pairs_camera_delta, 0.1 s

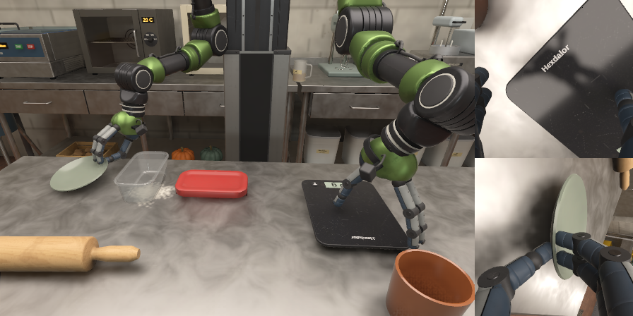R -360 3 751, -49 83 -26, -39 -48 -79, 0, tips 0 -7 145, 12 9 146, -12 8 146. L 251 109 517, -1 92 38, -60 -31 74, 126, tips 0 75 145, 12 -74 147, -12 -74 147. Camera 387, 0 -89 -46

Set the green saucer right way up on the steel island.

R: position x=+2 y=+11 z=+9 rotation rx=+0.1 ry=+0.0 rz=-0.1 thumb thumb_x=+0 thumb_y=+18 thumb_z=-9 index index_x=+0 index_y=-19 index_z=-9 middle middle_x=+0 middle_y=-18 middle_z=-9 | L: position x=+0 y=+0 z=+0
